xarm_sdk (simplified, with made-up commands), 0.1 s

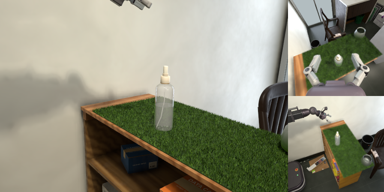R 818 -47 673, 80 -34 -50, -39 -92 0, 70. Camera 312 -675 614, 60 75 -27, 78 -62 2
arm.set_servo_cartesian([818.3, -47.1, 673.4, 179.9, -59.9, -23.0])
arm.set_gripper_position(848)

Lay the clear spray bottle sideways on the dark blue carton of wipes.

arm.set_servo_cartesian([818.1, -47.1, 663.3, 180.0, -59.9, -23.1])
